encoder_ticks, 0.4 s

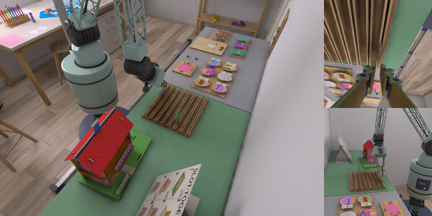R joints 79 36 140 67 42 5, 314 -378 92, 56 32 -76, -50 87 0, 13. Torso joints 72. Base. Camera -133 -1080 790, 37 57 -73, 85 -52 2
2946,2461,3642,2813,2521,2108,13,72,0,0,2048

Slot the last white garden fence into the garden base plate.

2947,2500,3644,2857,2506,2050,13,72,0,0,2048
